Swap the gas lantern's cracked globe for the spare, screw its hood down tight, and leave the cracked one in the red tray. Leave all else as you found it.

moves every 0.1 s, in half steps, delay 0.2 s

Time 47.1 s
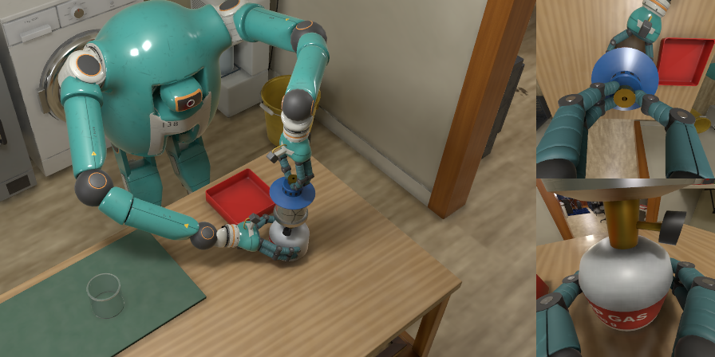C546 R526859540593527525526499404101t500441646i512558647m488559647e404812536 L525804540500600500439500580018t500518645i512484646m488483646e535753614

L499498497500390500500t500482493e490484500
L501498498500392500500m500515494
L501498498500392500500t500481492i500514494
L502500497500390500500i500515494m500516494
L501498498498390499500
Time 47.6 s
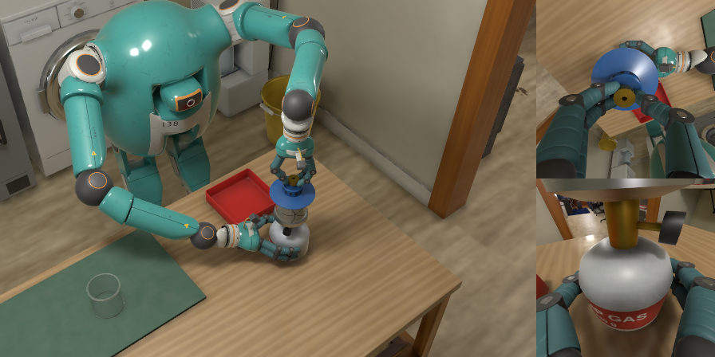C546 R526859540593527525526499404101t500441646i512558647m488559647e404812536 L525804540500600500402500479017t500518645i512485646m488484646e534750614

L501498498498390499500
L501498498499392502500
L501498498499390502500e492484502
L503498499500390500500
L501498498500390500500
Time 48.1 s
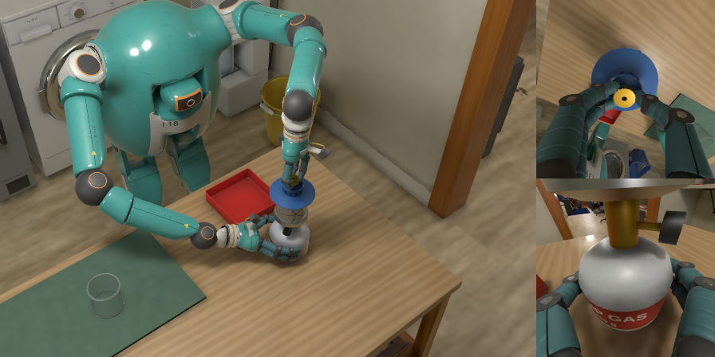C546 R526859540593527525526499404101t500441646i512558647m488559647e404812536 L526804540500600500466499406017t500518645i512485646m488484646e533748614

L501498498500392500500
L503498499500392500500
L503498499500390500500
L503498499498390499500e489482502
L500498500498392499500
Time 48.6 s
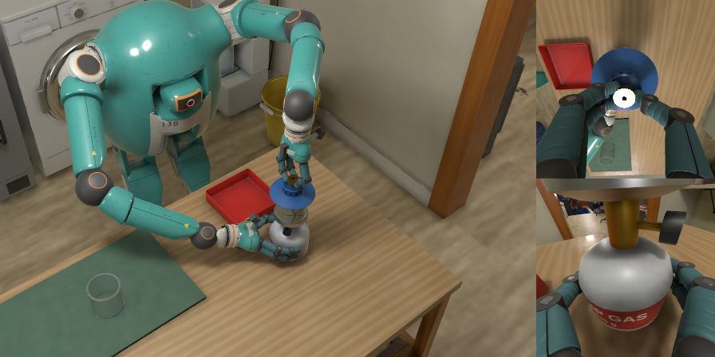C546 R526859540593527525526499404101t500441646i512558647m488559647e404812536 L526804540500600500563500422017t500517645i512485646m488483647e530745614

L502498501500392500500
L502498501499390502500
L500498500500390500500
L500498500500390500500
L500498500500390500500t500486494i500512495m500512495e483482500
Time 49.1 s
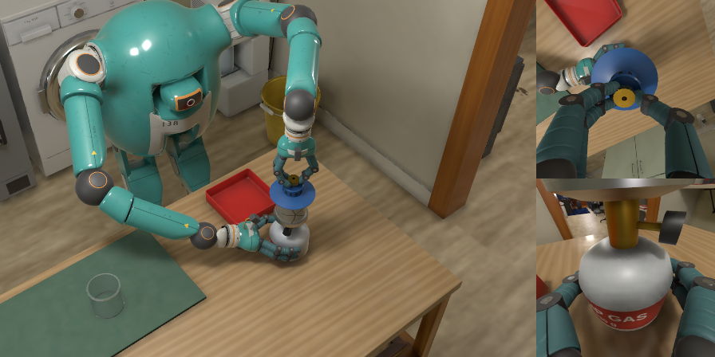C546 R526859540593527525526499403101t500441646i512558647m488559647e404812536 L526804540500600500599500513017t500517645i512485646m488484647e528741615

L500498500498392499500t500495499i500504499m500504499
L500496500500398500500t500501500i500499500m500499500
L503498499500436500500t500502500i500498500m500498500
Lt500503500i500497500m500497500
Lt500503500i500496500m500496500
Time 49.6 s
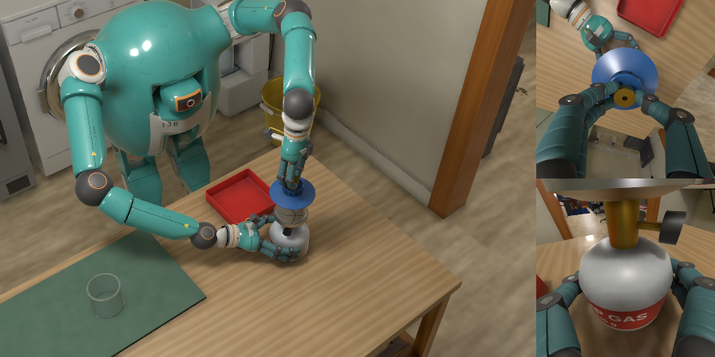C546 R526859540593527525526499403101t500441646i512558647m488559647e404812536 L526804540500600500542500591019t500519646i512484646m488482647e524737615

Lt500508500i500490500m500491500
Li500489500
Li500493500
L500500500i500498500
L500500500500532500500
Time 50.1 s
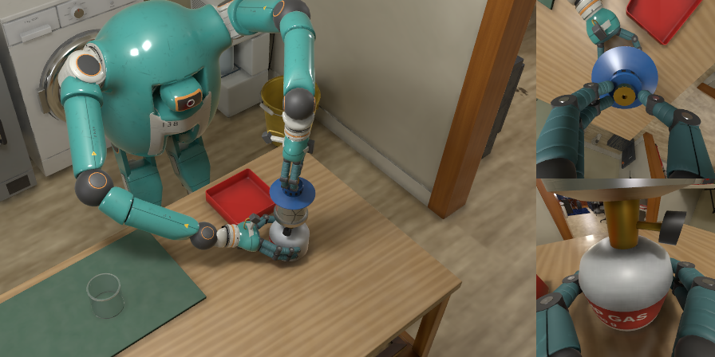C546 R526859540593527525526499403101t500441646i512558647m488559647e404812536 L526804540500600500533500594032t500525646i512476647m488476647e524737614

L501500498500576500500
L501502498502602501500
L501500498502608501500
L501500498500608500500
L501500498500608500500
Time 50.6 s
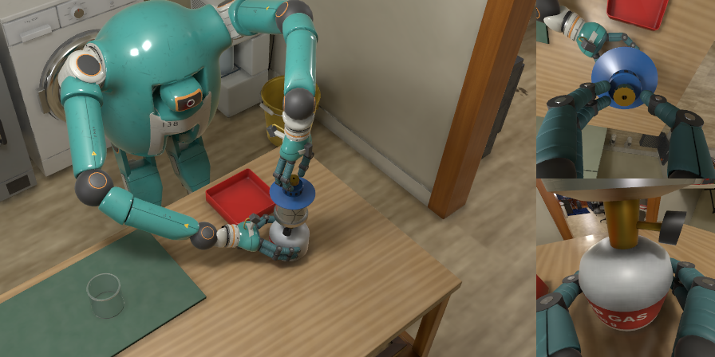C546 R526859540593527525526499403101t500441646i512558647m488559647e404812536 L526804540500600500565500576040t500529645i512472647m488472647e526739615

L501502498500608500500
L501502498500610500500e507508500
L501502498501610498500
L499500497501610498500
L499500497500608500500
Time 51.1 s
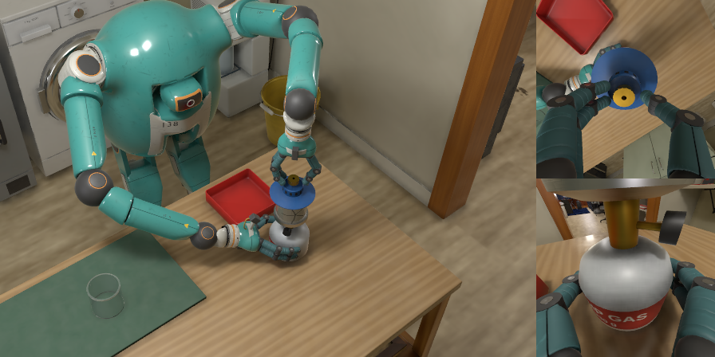C546 R526859540593527525526499403101t500441646i512558647m488559647e404812536 L526804540499600499599500485040t500529645i512472647m488472647e529743615

L499502497500608500500
L498502499500610500500
L498500499501608498500
L500500500501610498500
L500500500502610501500
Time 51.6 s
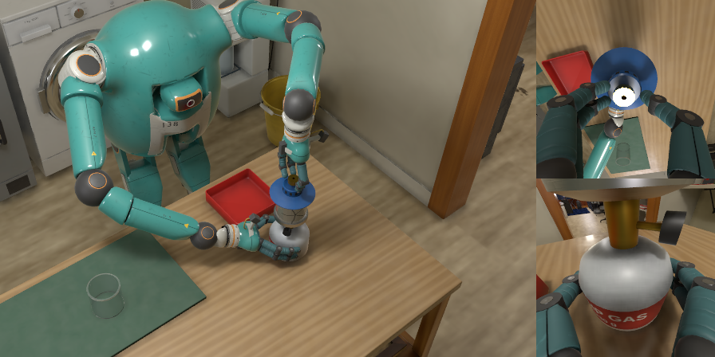C546 R526859540593527525526499403101t500441646i512558647m488559647e404812536 L526804539500600499529499404040t500529645i512472647m488472647e531746614

L500502500502608501500e503508499
L498502499500608500500t500498500i500502500m500502500
L497500501500612500500t500496499i500503499m500503499
L499504502500608500500t500499500i500501500m500501500
L502500501500608500500t500496499i500503499m500504499
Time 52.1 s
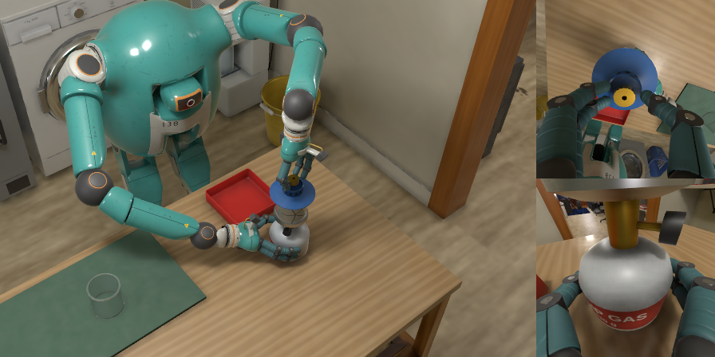C546 R526859540593527525526499403101t500441646i512558647m488559647e404812536 L526804539500600500441499419040t500529645i512472647m488472647e533749614

L502500501501610498500t500500501i500500501m500501500
L500502500500610500500t500496499i500503499m500503499
L500500500500610500500t500501500i500501500m500500501
L503500499500608500500t500501500i500501500e501502498
L503502499501610498500t500500501m500500501
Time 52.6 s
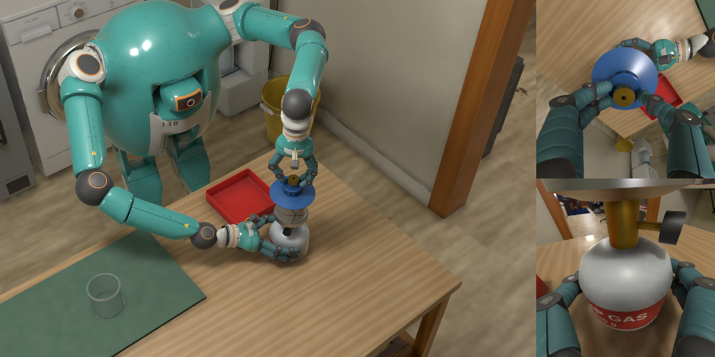C546 R526859540593527525526499403101t500441646i512558647m488559647e404812536 L525804540500600499400500508033t500525645i512474646m488476646e535752614

L500500500501610498500t500490501i500509501m500509500
L500502500502608501500t500489500i500511500m500512499
L503500499502584501500t500497500i500502500m500502500
L503502499500550500500t500493497i500505498m500507498
L501502498500516500500t500485493i500509496m500512495
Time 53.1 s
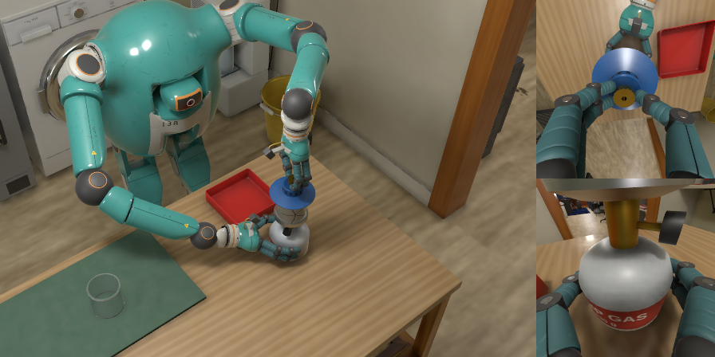C546 R526859540593527525526499403101t500441646i512558647m488559647e404812536 L525804540500600499464501593021t500519646i512481647m488481647e535754614

L501500498500488500500t500479490i500514494m500517493
L500500500500452500500t500486494i500508497m500511496
L498498499500416500500
L499498497500396500500
L499498497500392500500e493486500
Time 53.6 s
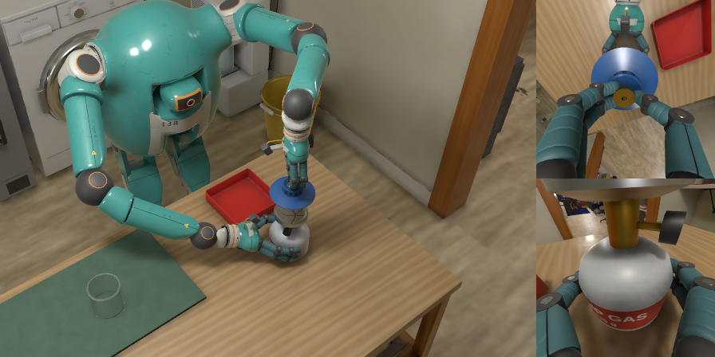C546 R526859540593527525526499403101t500441646i512558647m488559647e404812536 L526804540500600499469500595017t500517645i512484645m488483646e536754614

L499498497500392500500
L501498498500392500500
L501498498497390501500
L501496498497390501500
L501496498500390500500i500508497m500511496
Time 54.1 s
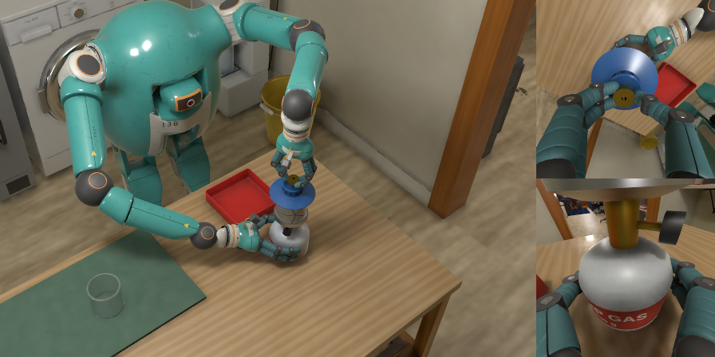C546 R526859540593527525526499403101t500441646i512558647m488559647e404812536 L525804540500600500404500527017t500517645i512484646m488483646e534752614

L501498498500392500500e490484498
L501496498500390500500t500484493i500510496m500513495
L501496498500390500500t500487495i500508497m500511496
L501496498500392500500t500485494i500509497m500512496
L501496498498392499500t500483493i500511496m500514495
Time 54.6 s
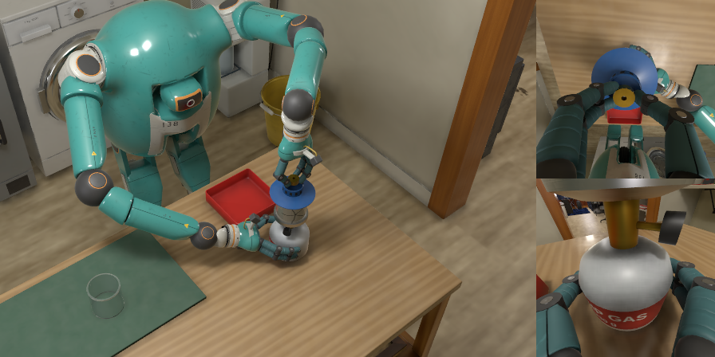C546 R526859540593527525526499404101t500441646i512558647m488559647e404812536 L525804540500600500421500439017t500517645i512483646m488483646e533749614

L503496499498390499500t500481491i500513495m500516494
L502496501499390502500
L502496501499390502500
L502498501500390500500t500482492e489482502
L503502499500390500500
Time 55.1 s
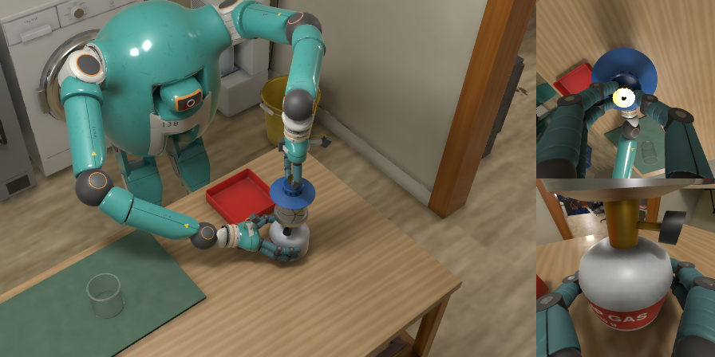C546 R526859540593527525526499404101t500441646i512558647m488559647e404812536 L526804539500600500511500401017t500517645i512483646m488483646e531747614

L500500500500392500500
L502500501500392500500
L502500501500392500500
L500500500499392502500
L500500500499390502500
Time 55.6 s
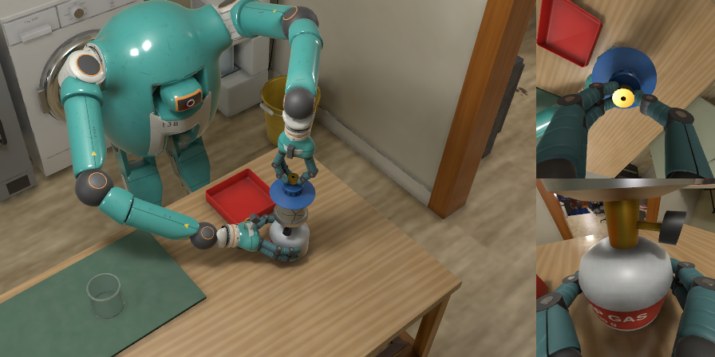C546 R526859540593527525526499404101t500441646i512558647m488559647e404812536 L526803540500600500594500467017t500516644i512483646m488483646e529743615

L500500500500392500500e484484499
L500498500500390500500
L500498500500390500500
L500500500499392502500
L500500500500426500500
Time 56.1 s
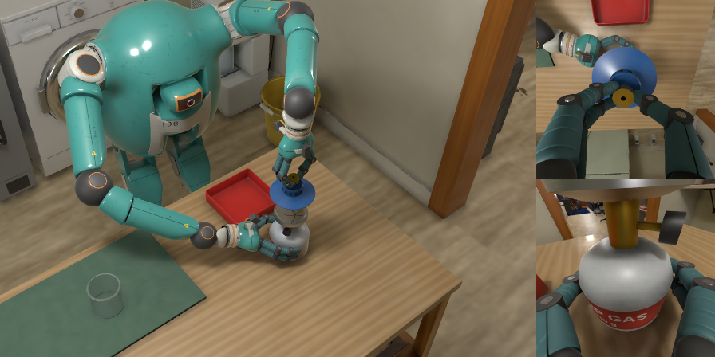C546 R526859540593527525526499403101t500441646i512558647m488559647e404812536 L526803540500600500584500555017t500516644i512483646m488483646e526739615

L501500498500468500500
Lt500486494i500511496m500514494
Lt500489496i500509497m500512496
hold
L501486498t500488495
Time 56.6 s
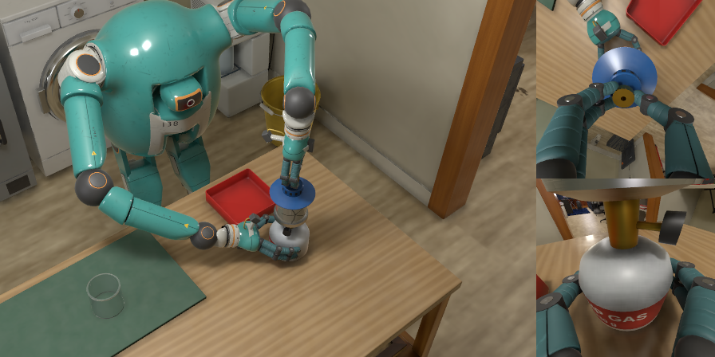C546 R526859540593527525526499403101t500441646i512558647m488559647e404812536 L526803540500600500533500594017t500517645i512483646m488483646e524737615

L500468500i500508497
L513458506
L531460514
L558474528500504500500
L581490541500506500500
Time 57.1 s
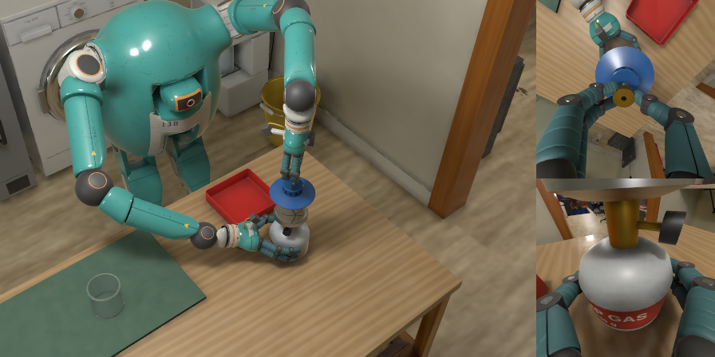C546 R526859540593527525526499403101t500441646i512558647m488559647e404812536 L527797541500600499533501594017t500517645i512483646m488483646e524736615

L597504550500506500500
L597516550500506500500
L586538545502506501500e542510534
L573562536503506499500
L552584524501506498500
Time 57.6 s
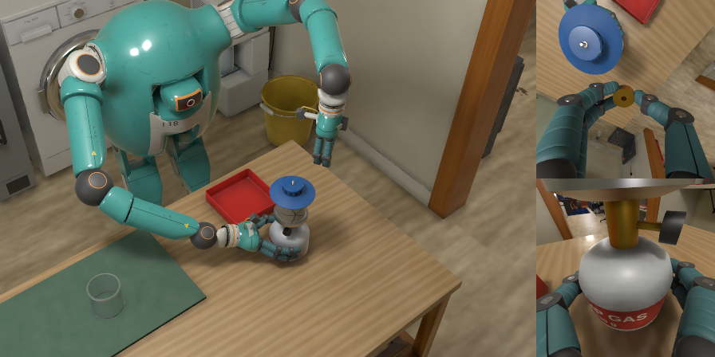C546 R526859540593527525526499403101t500441646i512558647m488559647e404812536 L548795551500600499537501593017t500517645i512483646m488483646e535735626

L533600516
L518604510500504500500t500487495i500509497m500512495
L514608507500504500500
L514608505500504500500
L512608504500504500500t500485494i500510496m500514495
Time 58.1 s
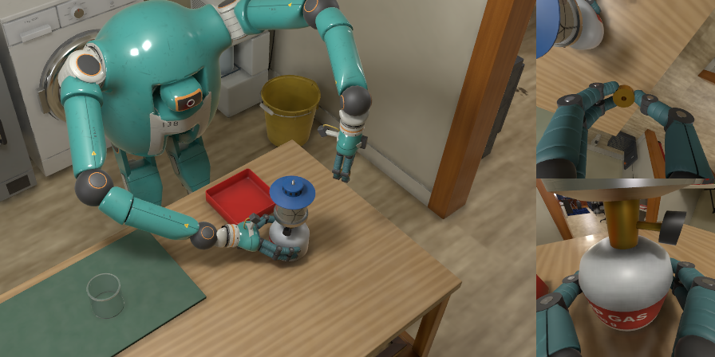C546 R526859540593527525526499403101t500441646i512558647m488559647e404812536 L560815558500600500541500591017t500517645i512483646m488483646e544743629

L509608504500504500500t500488495i500508497m500512496
L508606503498504499500t500486494i500510496m500513495
Rt500536499i500475500m500473500 L506600502t500484493i500511496m500515494
L503594502t500482492i500513495m500516493
L502572501500500500500
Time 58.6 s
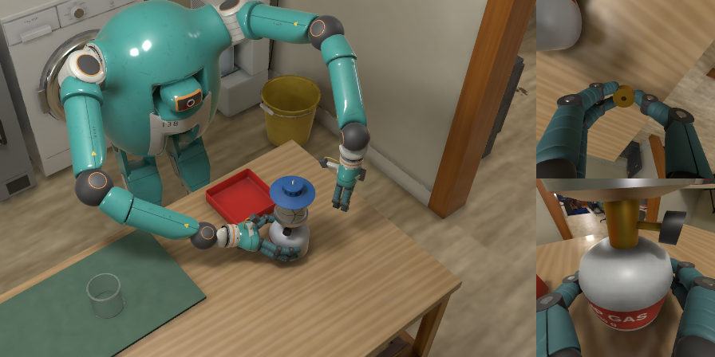C546 R526859540593527525526499403101t500441646i512558647m488559647e404812536 L563847559500600500545500589017t500517645i512484646m488483646e548757625

L500546500t500486494i500510496m500513495
L501528498t500488495i500508497m500511496
L501522498
L500516500
hold
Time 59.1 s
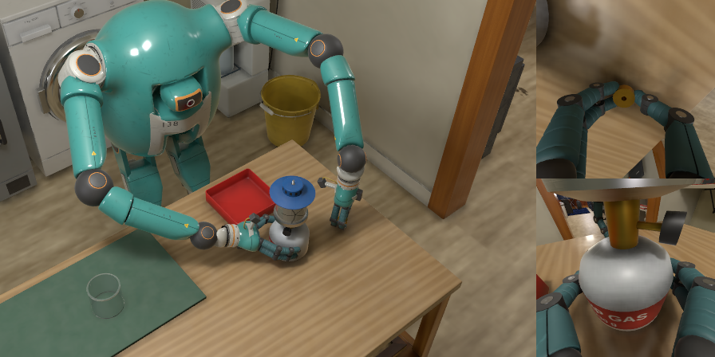C546 R526859541593527525526499404101t500441646i512559647m488559647e404812536 L564865559500600500545501589017t500517645i512484645m488483646e548768622

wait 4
L498500499
hold
hold
hold
L500504500
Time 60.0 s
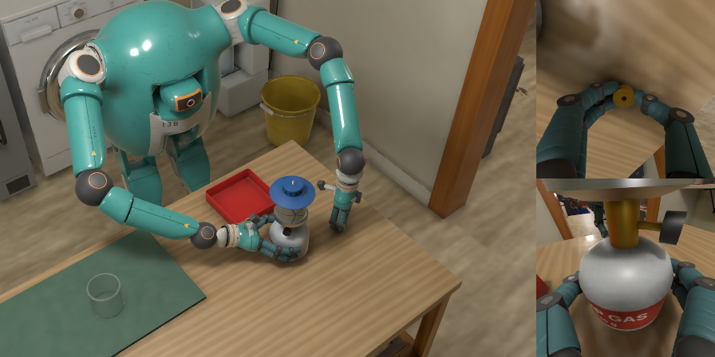C546 R526859541593527525526499404101t500441646i512559647m488559647e404812536 L563867559500600500545501589017t500517645i512484645m488483646e548769621

L500508500
R500498500500500500500 L500500500t500487495i500509497m500512496
Lt500486494m500513495
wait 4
L500502500t500488495i500508497m500511496
Lt500495499i500504499m500505499
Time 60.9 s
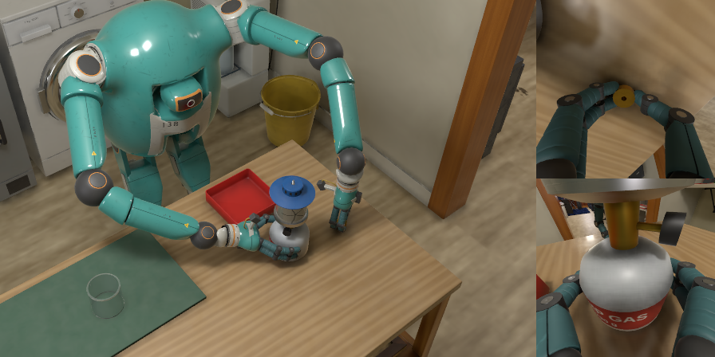C546 R526859540593527525526500404101t500441646i512559647m488559647e404812535 L564866559500600499545501589017t500517645i512484645m488483646e548769622

Lt500501500i500499500m500499500
Lt500502500i500498500m500498500
Lt500503500i500497500m500497500
Lt500503500i500496500m500496500
Lt500505500i500495500m500495500
Lm500495500
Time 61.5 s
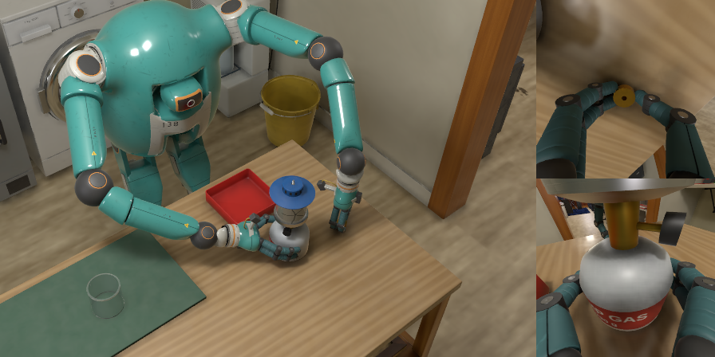C546 R526859540593527525526500403101t500441646i512559647m488559647e404812536 L564867559500600499545501589022t500520645i512481646m488481646e548769621

Lt500503500m500497500
Li500498500
Lt500503500i500496500m500497500
L499486502t500512500i500488500m500487500
L499466502t500516500i500485501m500479500
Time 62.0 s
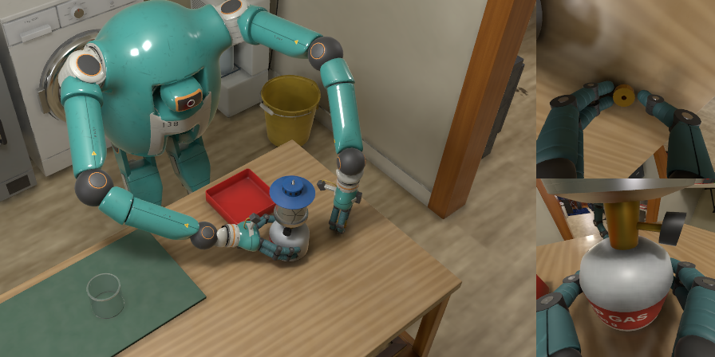C546 R526859540593527525526500404101t500441646i512559647m488559647e404812536 L564867559500600499545501589032t500525645i512476646m488476646e548769621

L500436500m500486500
L500414500t500507500m500494500
L498396499500502500500i500497500
L496392499500504500500
L494392498502506501500
